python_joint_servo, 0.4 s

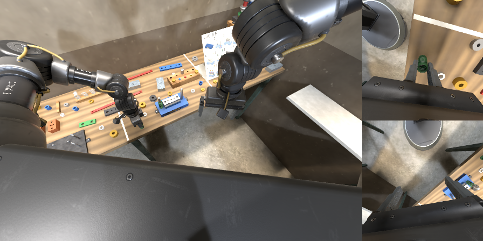R joints 122 11 -112 131 -58 14 -153, 375 -96 298, 0 0 -100, 0 100 0, 110. L joints 85 40 -123 112 -57 -17 104, 419 290 50, 0 0 -100, 82 57 0, 24. Torso joints 871. Base. Camera 115 8 698, 48 6 -88, 12 -99 0
right.servo_j([2.122, 0.199, -1.961, 2.289, -1.018, 0.239, -2.662])
right.gripper.move(0.110)
left.servo_j([1.480, 0.693, -2.143, 1.961, -1.002, -0.292, 1.810])
left.gripper.move(0.024)
torso.move(0.871)
base.move(0.000, 0.000, 0.000)

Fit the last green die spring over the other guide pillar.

right.servo_j([2.122, 0.200, -1.961, 2.290, -1.018, 0.238, -2.662])
left.servo_j([1.557, 0.707, -2.117, 2.030, -1.070, -0.247, 1.870])
left.gripper.move(0.001)
